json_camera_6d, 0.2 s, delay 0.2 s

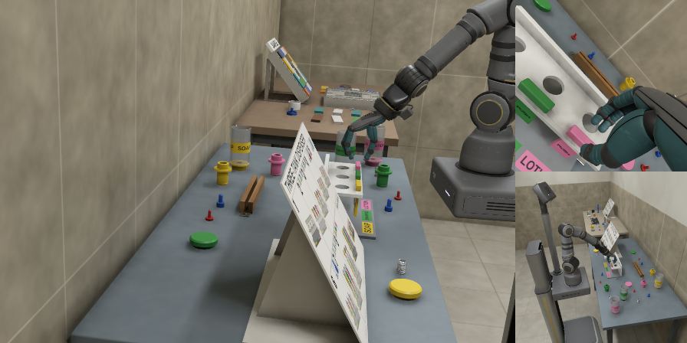R 251 -41 1575, -5 96 29, -99 -9 11, 25, tips 13 20 104, 20 58 105, 5 58 106. Base. Camera 539, 6 -96 -29
{"arm": {"position": [0.251, -0.041, 1.575], "rotation": [-0.129, 0.278, -0.952, -0.990, -0.085, 0.109], "gripper": 0.025, "thumb": [0.013, 0.020, 0.104], "index": [0.020, 0.058, 0.105], "middle": [0.005, 0.058, 0.106]}, "base": [0.000, 0.000, 0.000]}

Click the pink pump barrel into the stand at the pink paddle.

{"arm": {"position": [0.233, -0.073, 1.590], "rotation": [-0.147, 0.277, -0.950, -0.988, -0.090, 0.126], "gripper": 0.049, "thumb": [0.013, 0.008, 0.104], "index": [0.020, 0.071, 0.105], "middle": [0.005, 0.071, 0.106]}, "base": [0.000, 0.000, 0.000]}
